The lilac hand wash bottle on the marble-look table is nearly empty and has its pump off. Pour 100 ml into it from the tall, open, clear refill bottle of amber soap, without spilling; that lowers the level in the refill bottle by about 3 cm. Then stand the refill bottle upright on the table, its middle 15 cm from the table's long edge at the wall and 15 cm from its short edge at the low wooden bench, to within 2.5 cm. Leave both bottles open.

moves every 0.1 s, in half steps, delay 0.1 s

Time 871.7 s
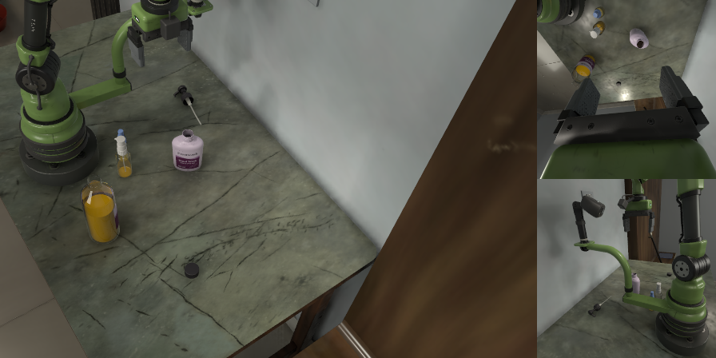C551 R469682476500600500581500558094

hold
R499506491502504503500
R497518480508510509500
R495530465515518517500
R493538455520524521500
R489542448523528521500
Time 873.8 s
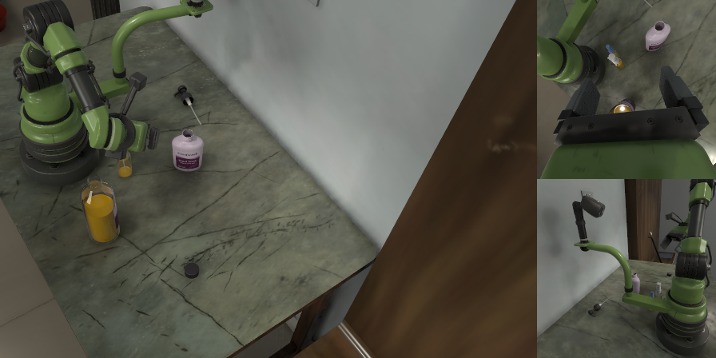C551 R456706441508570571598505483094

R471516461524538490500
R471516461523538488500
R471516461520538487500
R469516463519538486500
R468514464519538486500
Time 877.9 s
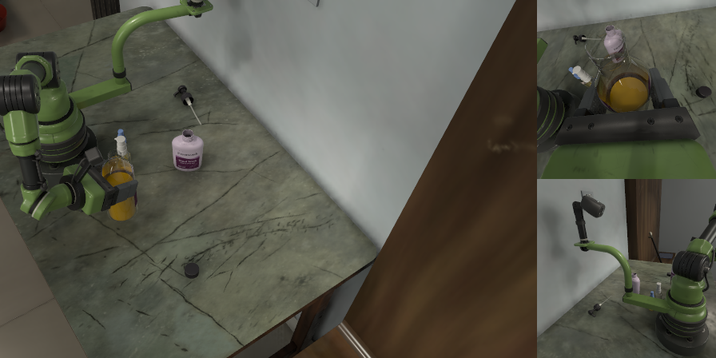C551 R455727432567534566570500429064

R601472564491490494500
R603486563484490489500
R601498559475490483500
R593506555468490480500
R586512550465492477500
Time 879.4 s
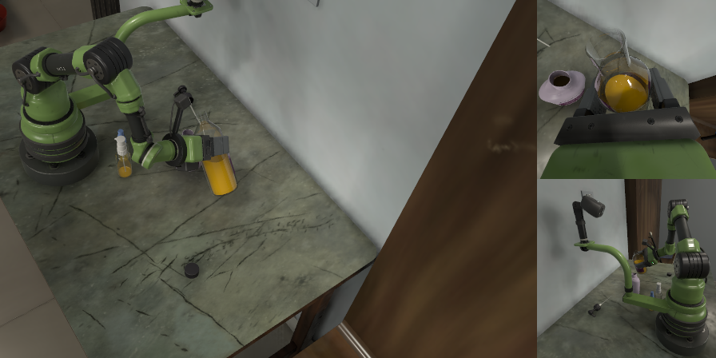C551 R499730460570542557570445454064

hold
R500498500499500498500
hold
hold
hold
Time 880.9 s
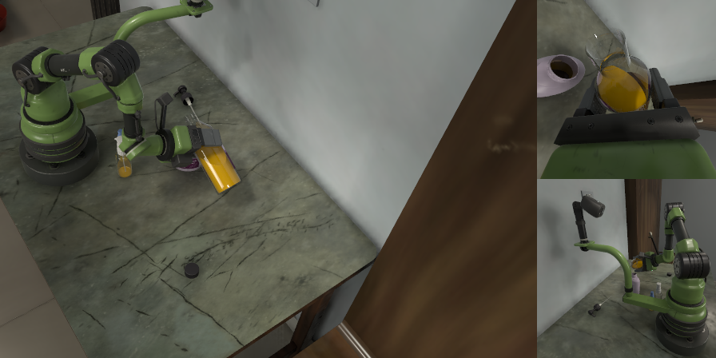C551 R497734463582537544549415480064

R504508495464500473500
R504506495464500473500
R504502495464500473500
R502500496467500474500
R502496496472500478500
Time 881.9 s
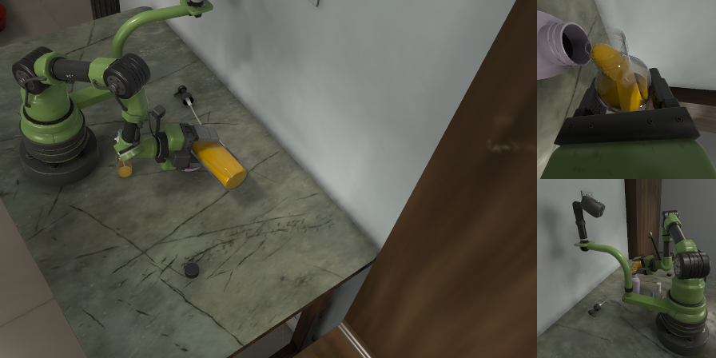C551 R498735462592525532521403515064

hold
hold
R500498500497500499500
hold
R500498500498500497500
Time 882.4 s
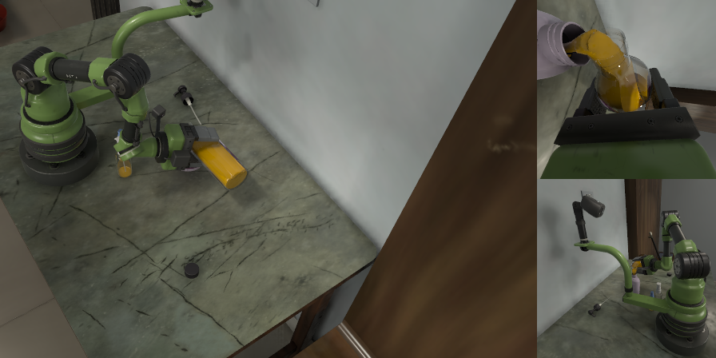C551 R498735462591525532521403515064

R500498500498500497500
hold
hold
R500496500
R500496500497500499500
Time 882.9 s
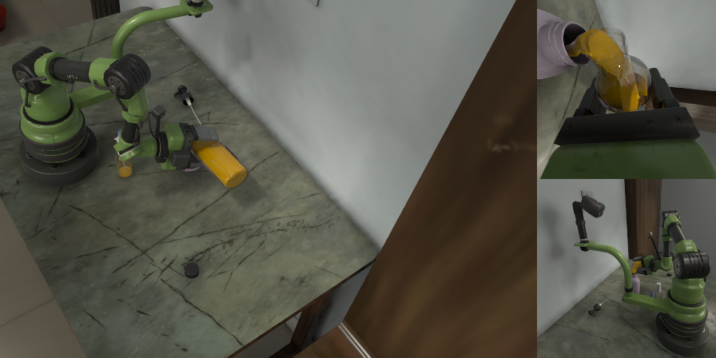C551 R498734462592524531520403516064

R500496500496500498500
hold
hold
R500498500499500498500
hold
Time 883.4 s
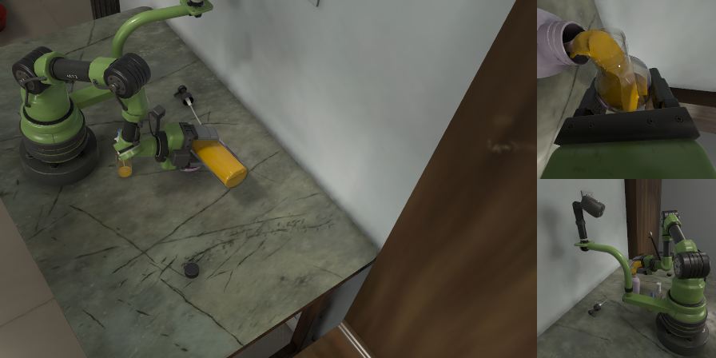C551 R498734462592524531519403518064

hold
hold
hold
hold
hold
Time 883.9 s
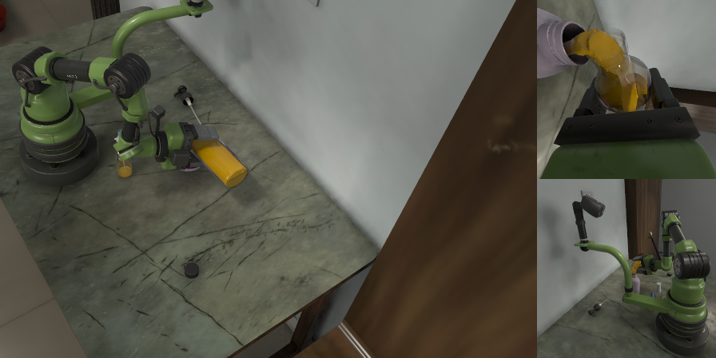C551 R498734462592524531519403518064

hold
R500498500499500498500
hold
hold
hold
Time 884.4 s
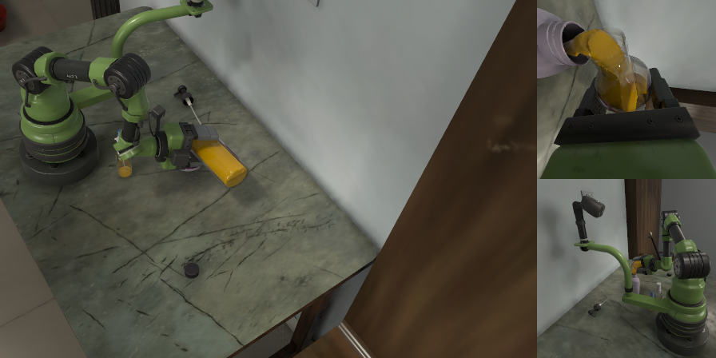C551 R498734462592523531519403518064

R499498498497500499500
hold
hold
R500498500499500498500
hold
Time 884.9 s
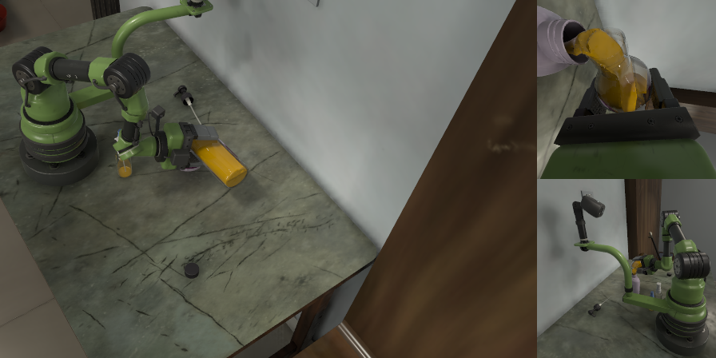C551 R497734462592524531519404519064

hold
R500498500499500498500
hold
hold
hold
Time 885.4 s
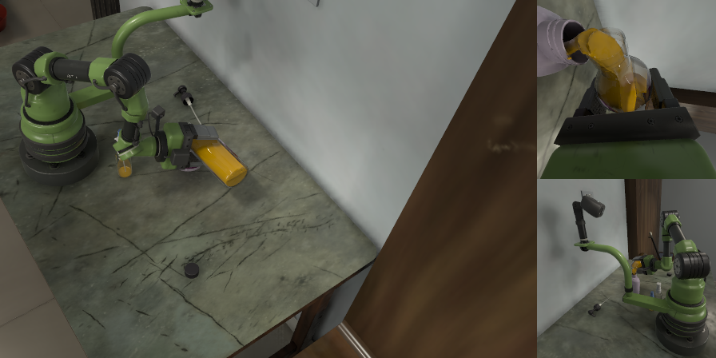C551 R497734462592523531518403519064

R500498500499500498500
hold
hold
hold
R500498500497500499500
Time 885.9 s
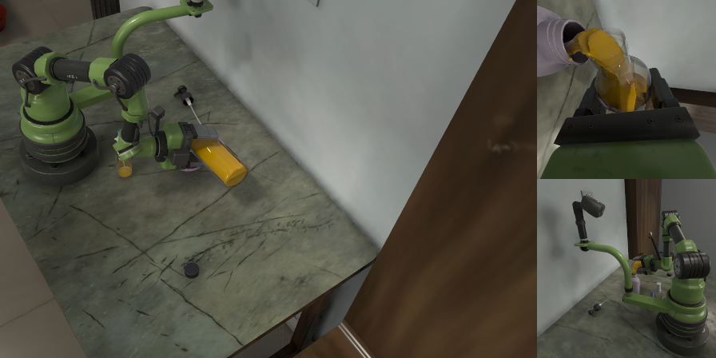C551 R497734462592523531517403519064

hold
hold
hold
hold
R500498500
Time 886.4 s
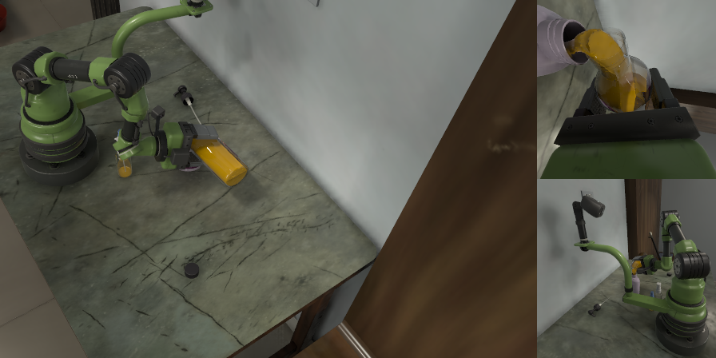C551 R497733462592523530517404520064

hold
R500498500499500498500
hold
R500498500
R500498500499500498500
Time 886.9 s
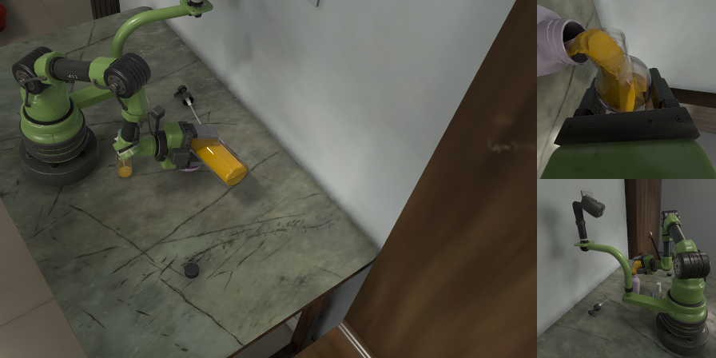C551 R497733462593523530517404521064

hold
hold
R498498501499500498500
hold
hold
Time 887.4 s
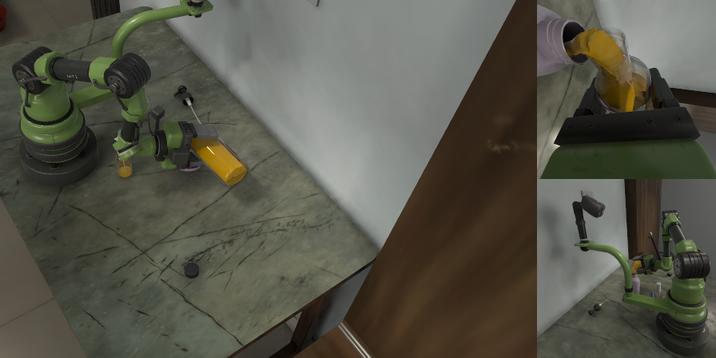C551 R497733462593522530516404521064

hold
hold
hold
hold
hold
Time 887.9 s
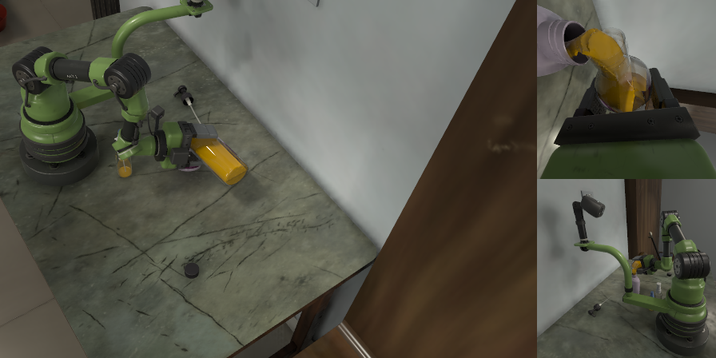C551 R497733462593522530516404521064

R502498499497500499500
hold
hold
R500500500500500500500
R499506498509500506500
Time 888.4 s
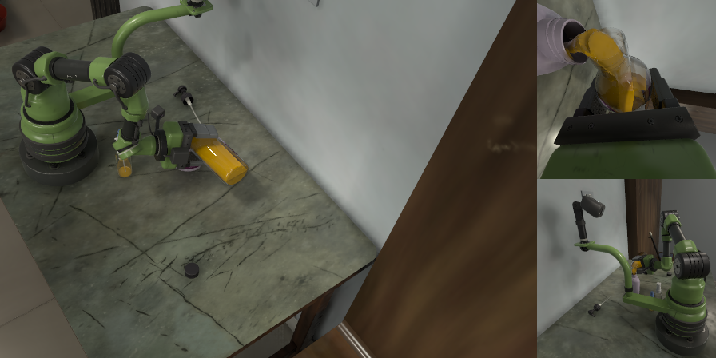C551 R497733462593522530516404522064

R499512498518500514500
R500512500526500519500
R498508501528500522500
R498502501528500522500
R498498501527500521500
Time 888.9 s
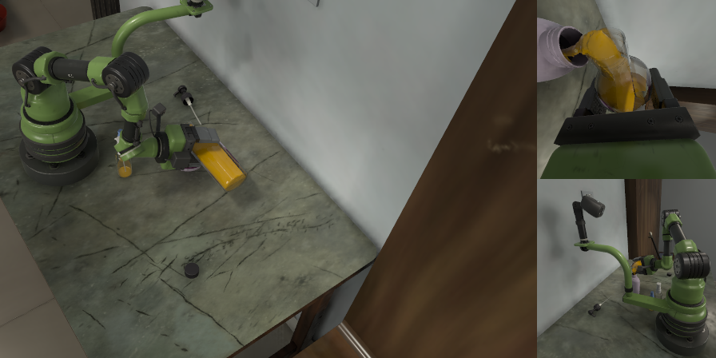C551 R497735462590529534528404507064

R498498501518500514500
hold
hold
hold
hold
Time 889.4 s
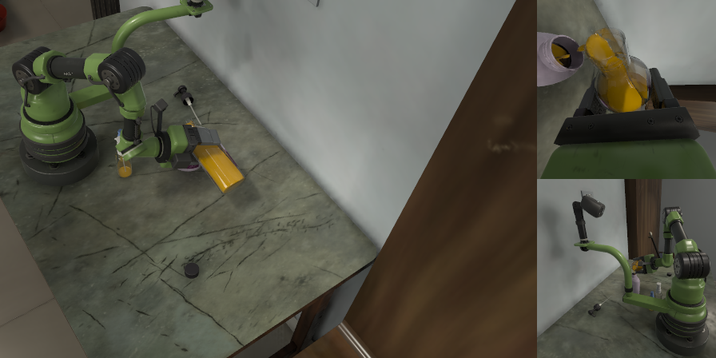C551 R497735462587532537536407497064

hold
R500498500504500502500
R498498501509500506500
R499496503511500507500
R499496503513500509500
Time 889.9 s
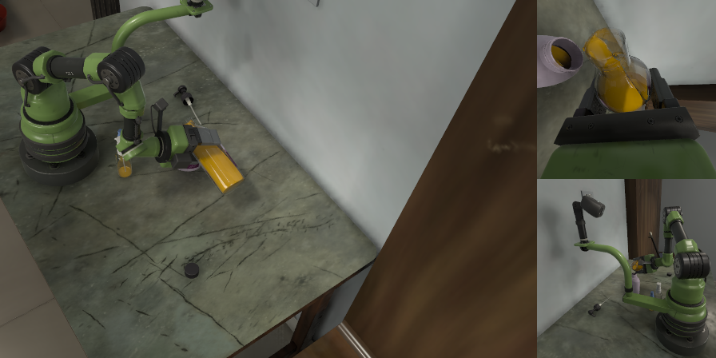C551 R497735462586533538538408494064

R499496503513500509500
R498494501513500509500
R497494502514500510500
R497492502518500514500
R500490500523500518500
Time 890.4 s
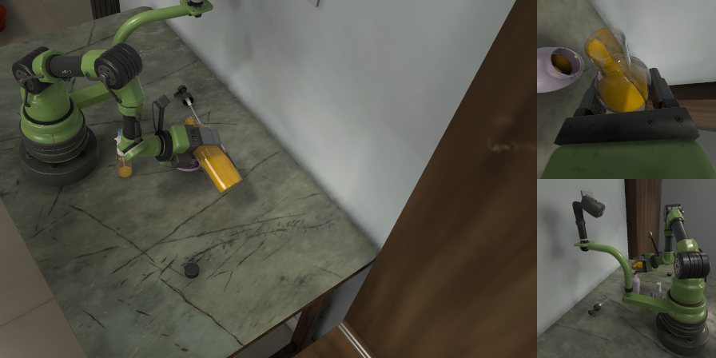C551 R496734463583536542546412484064

R502488496528500522500
R506486491532500525500
R507484489535500525500
R512482485536502527500
R514482482536502527500
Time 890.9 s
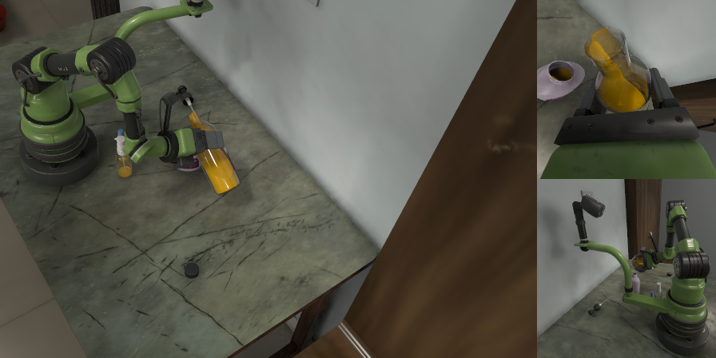C551 R497731462576540551561428466064

R522480479536508527500
R529478479535512525500
R538476478534520524500
R546476479533524519500
R550476478532528518500
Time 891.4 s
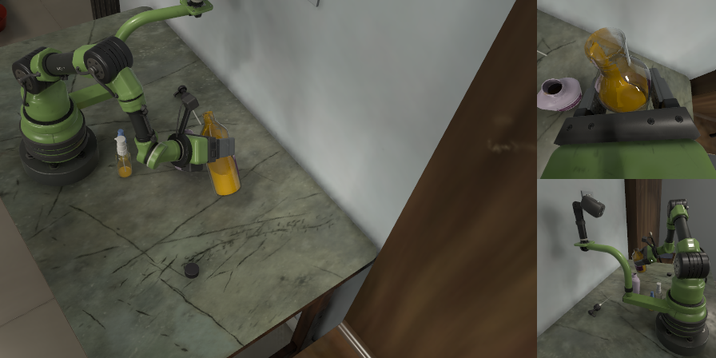C551 R503727458572541556569454445063

R552478477534528516500
R555480475533530515500
R558482473533530515500
R562486471532532513500
R566488466531534509500
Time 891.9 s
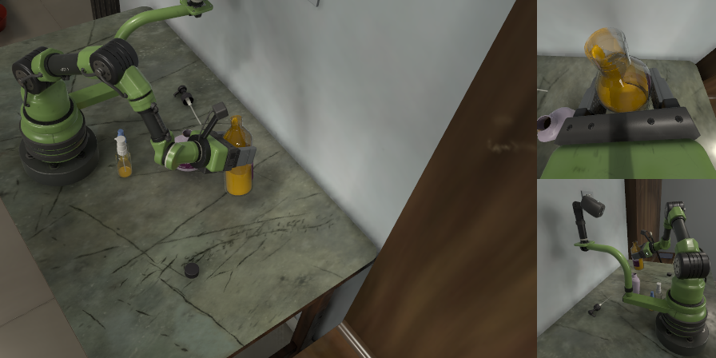C551 R516723453578537550559479422063

R572492460529538505500
R576496452527540505500
R581504445521542503500
R584514435513544501500
R586526430507546500500
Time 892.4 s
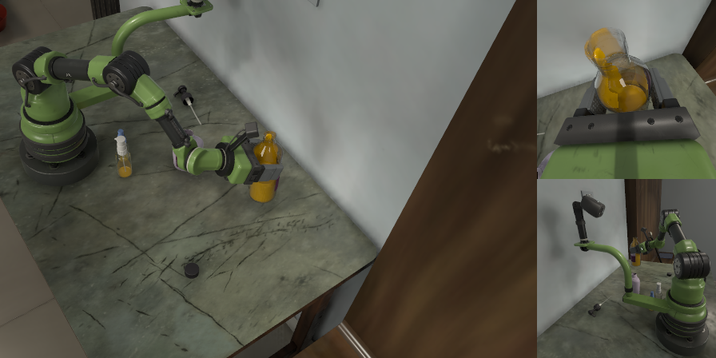C551 R532722443589533533535498407063

R584536426502548499500
R576550429502546499500
R565558438500542500500
R547560451500534500500
R531554466500524500500
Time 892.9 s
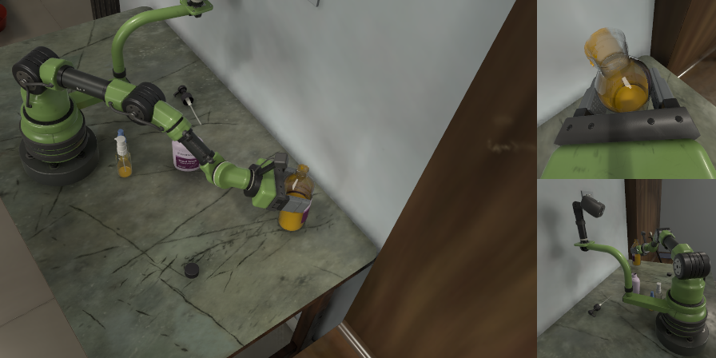C551 R549732429595532503504500400063

R516544480500514500500
R508534490
R502520496
hold
hold
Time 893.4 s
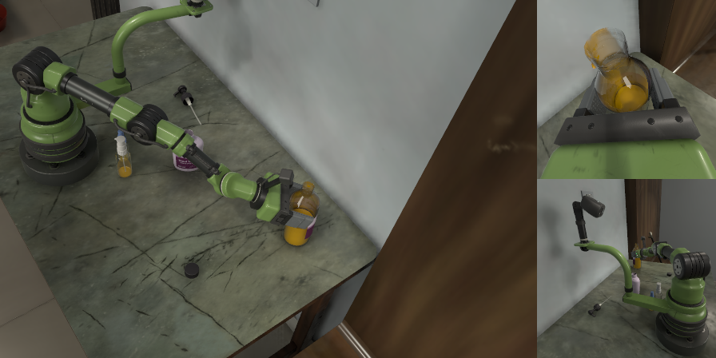C551 R552740426595532495495500400063

hold
R499500498501500502500
hold
R500500500501500502531
R500500500
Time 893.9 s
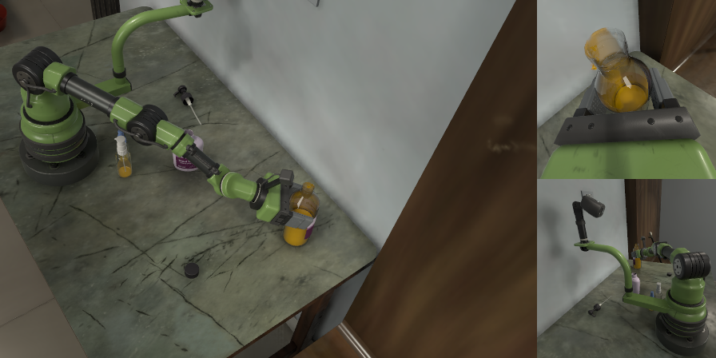C551 R552740425594533496495500400063

hold
hold
hold
hold
hold
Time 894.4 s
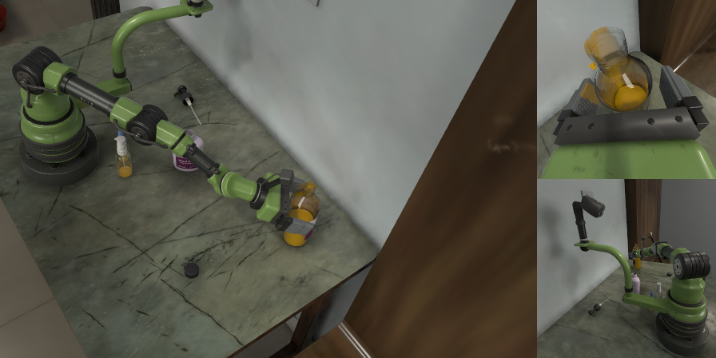C551 R552740425594533496495500400094

hold
R497500502
R482492502
R468484501
R449470501
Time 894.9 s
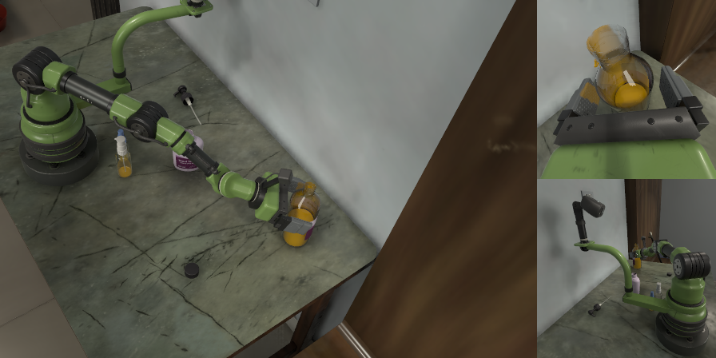C551 R551739426594533496496500400094

R433456502
R427442503
R430432506
R447434505
R467440504
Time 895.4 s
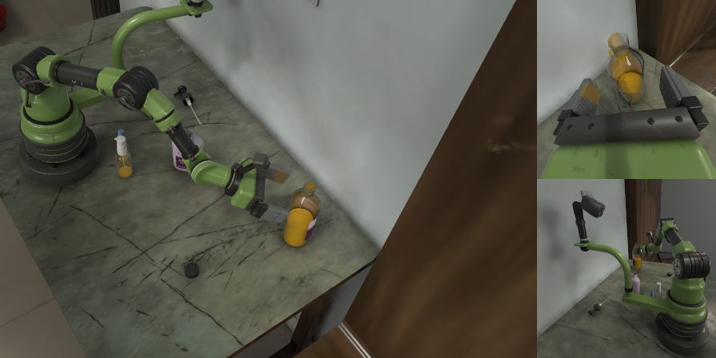C551 R537728426594533495495500400094

R484458501
R494476501
hold
hold
hold
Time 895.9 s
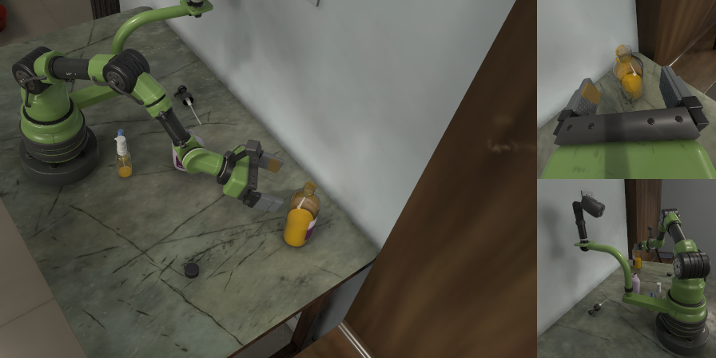C551 R534721426594533496495500400094

hold
hold
hold
hold
hold
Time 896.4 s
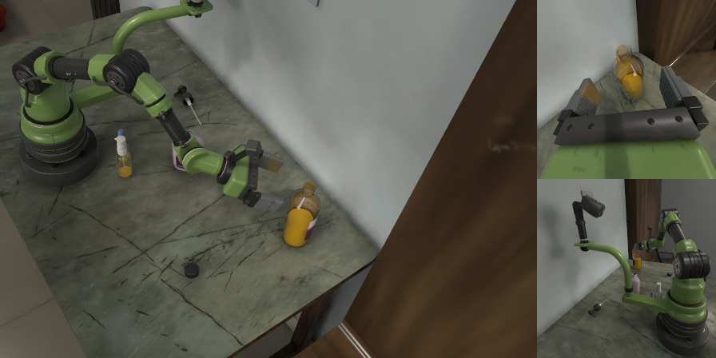C551 R534721426594533496495500400094

hold
hold
hold
hold
hold
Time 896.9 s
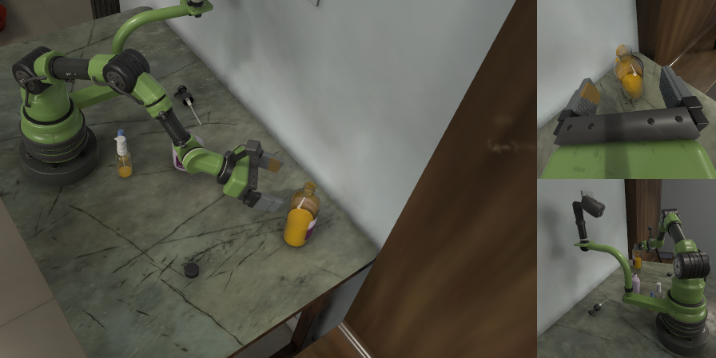C551 R534721426594533496495500400094

hold
hold
hold
hold
hold
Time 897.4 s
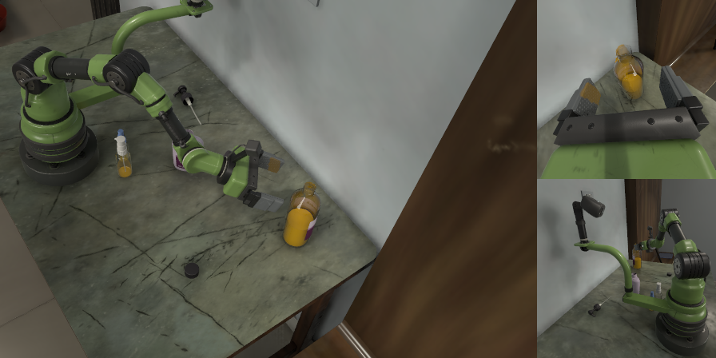C551 R534721426594533496495500400094

done
